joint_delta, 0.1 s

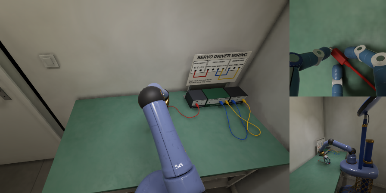R joints -18 60 -34 85 24 80 -23, 443 -37 19, -59 1 -81, 81 -1 -59, 27, tips 0 -22 146, 19 10 146, -19 10 146. Torso joints 520. Base. Camera 22 141 750, 73 -9 -68, -12 -99 0

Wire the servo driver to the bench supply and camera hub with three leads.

R500503501501501497500494t500504500i497499501m503499501 B500500500
